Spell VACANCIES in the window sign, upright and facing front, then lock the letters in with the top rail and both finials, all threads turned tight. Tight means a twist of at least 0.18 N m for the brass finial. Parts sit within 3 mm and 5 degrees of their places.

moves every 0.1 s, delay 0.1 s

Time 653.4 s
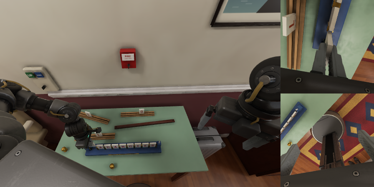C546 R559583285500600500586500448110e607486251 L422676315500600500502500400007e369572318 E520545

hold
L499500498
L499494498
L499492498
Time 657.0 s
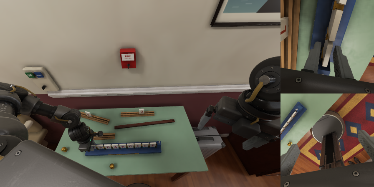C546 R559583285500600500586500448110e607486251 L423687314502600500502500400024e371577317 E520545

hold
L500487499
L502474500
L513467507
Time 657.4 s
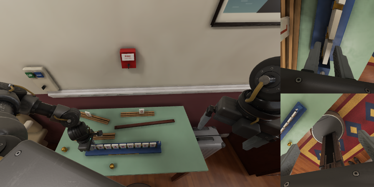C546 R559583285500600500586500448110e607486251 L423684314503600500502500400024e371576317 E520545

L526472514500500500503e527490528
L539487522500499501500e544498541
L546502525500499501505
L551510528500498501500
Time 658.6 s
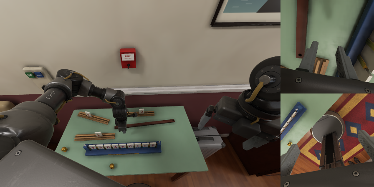C546 R559583285500600500586500448110e607485251 L474684342501600499507499400039e418580342 E520545

L549510526
L548510526501498500500
L548511526501499500503
L545510524501499500500
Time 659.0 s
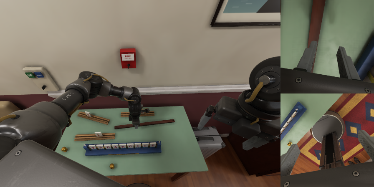C546 R559583285500600500586500448110e607486251 L494688353500600500510500400042e439583343 E520545

L539509520500499500500
L527505514
L515503507
L505501502
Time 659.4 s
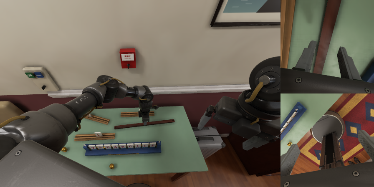C546 R559583285500600500586500448110e607485251 L507691361500600499511499401041e458587340 E520545

hold
hold
hold
hold
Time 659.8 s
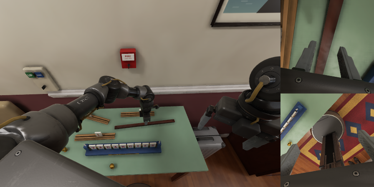C546 R559583285500600500586500448110e607486251 L509691361500600500510500401041e461587339 E520545

L499509497
L498518497
L497525496
L498524497
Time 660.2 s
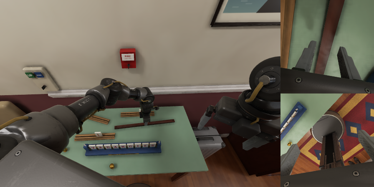C546 R559583285500600500586500448110e607486251 L509696361500600500510499401041e462589338 E520545

L498519497
L498513497
L497507496
L498502496
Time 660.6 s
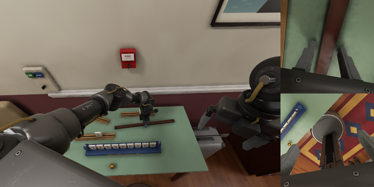C546 R559583285500600500586500448110e607486251 L509703361500600500511499401041e465595334 E520545

hold
L498499497500500501460
hold
hold
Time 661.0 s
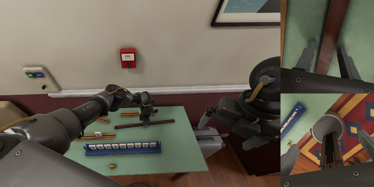C546 R559583285500600500586500448110e607486251 L509703361500600500510500401041e466595334 E520545

hold
hold
hold
hold
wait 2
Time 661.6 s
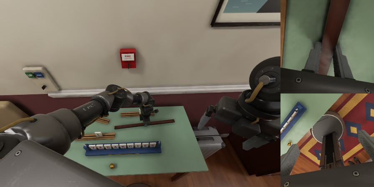C546 R559583285500600500586500448110e607486251 L509703361500600500510500401023e467595333 E520545

L495485494e499489505
L492470490
L485460482501501500500
L477463470
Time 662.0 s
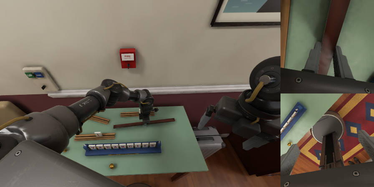C546 R559583285500600500586500448110e607485251 L507696360500600500510500401023e462590337 E520545

L469467462500502500500
L466474457499502500500
L464479455499503500500e465489506
L464480454
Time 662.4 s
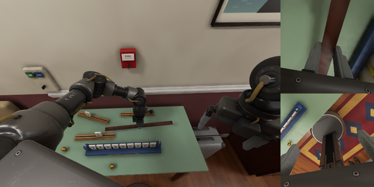C546 R559583285500600500586500448110e607485251 L496684346500600501508501400023e444583343 E520545

L464480454499502501500
L464480453499503501500
L465482455
L466484458500502501500
